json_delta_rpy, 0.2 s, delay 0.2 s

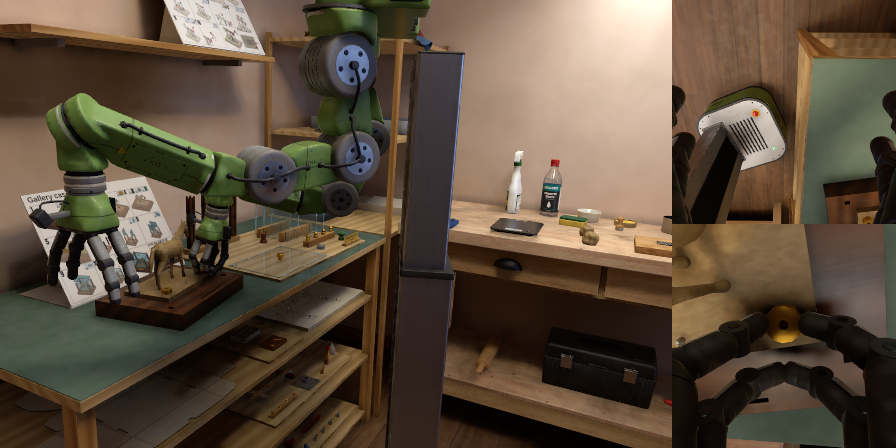R 439 -111 887, 16 3 -99, -35 -93 -9, 17, tips 19 -16 146, 18 17 145, -18 5 141, -18 -5 141. L 440 450 1045, 0 0 -100, 92 -39 0, 126, tips 18 74 147, 18 -74 147, -18 -74 147, -18 74 147. Base. Camera -18 1244 1356, 8 -97 -23, -99 -10 4

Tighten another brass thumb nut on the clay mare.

{"right": {"position": {"x": 1.3, "y": 2.2, "z": -0.5}, "rotation": {"roll": 0.2, "pitch": 0.1, "yaw": -7.5}, "grip": 0.03, "thumb": {"thumb_x": 0.0, "thumb_y": -3.0, "thumb_z": 1.5}, "index": {"index_x": 0.0, "index_y": 4.0, "index_z": 2.5}, "middle": {"middle_x": 0.0, "middle_y": 3.6, "middle_z": 2.4}, "ring": {"ring_x": 0.0, "ring_y": -3.6, "ring_z": 2.4}}}
